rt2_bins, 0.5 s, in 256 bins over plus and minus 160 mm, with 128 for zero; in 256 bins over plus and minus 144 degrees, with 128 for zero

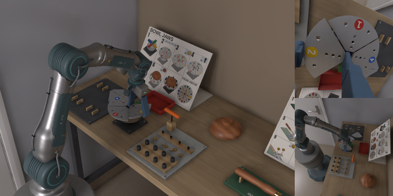R 469 -271 115, 16 16 -97, 65 72 23, 84. Base. Camera -977 -443 1202, 81 6 -59, 6 -100 -1

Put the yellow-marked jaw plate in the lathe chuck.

0 128 129 127 128 128 128 48 128 128 128
